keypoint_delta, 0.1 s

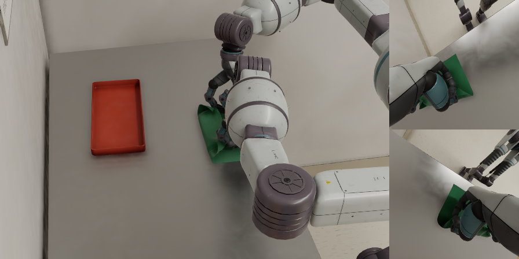R 44 1101 1526, -65 73 -20, 76 64 -13, 0, tips 22 50 132, 28 67 135, 9 56 80. L 71 1102 1365, -68 74 -2, -68 -63 -37, 0, tips 23 -50 132, 28 -68 135, 9 -55 79. Base. Camera 1135, -1 61 79, 100 1 0

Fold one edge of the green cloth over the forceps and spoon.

R500494499503504504504503503t502495501i499503500m500499511 L500494499504504501504503501t501505501i499496500m500501509 B500500500
